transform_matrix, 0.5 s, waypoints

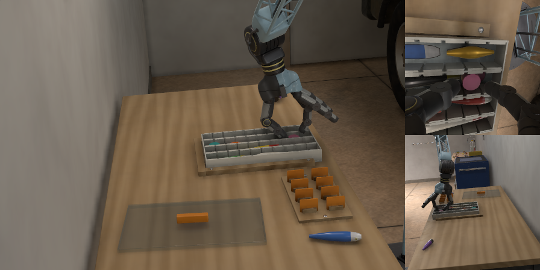R 419 -142 54, -23 9 -97, -90 37 25, 34, tips 0 -30 176, 30 115 165, 0 27 178, -30 114 166. Camera 1319 1208 723, -39 -84 -38, -89 45 -7
matrix: -0.381 -0.896 -0.227 0.419 -0.925 0.369 0.095 -0.142 -0.001 0.246 -0.969 0.054; gripper: 0.034; thumb: 0.000 -0.030 0.176; index: 0.030 0.115 0.165; middle: 0.000 0.027 0.178; ring: -0.030 0.114 0.166

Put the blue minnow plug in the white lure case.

matrix: -0.380 -0.871 -0.312 0.416 -0.925 0.358 0.128 -0.140 0.000 0.337 -0.941 0.052; gripper: 0.035; index: 0.030 0.124 0.157; middle: 0.000 0.028 0.178; ring: -0.030 0.124 0.157
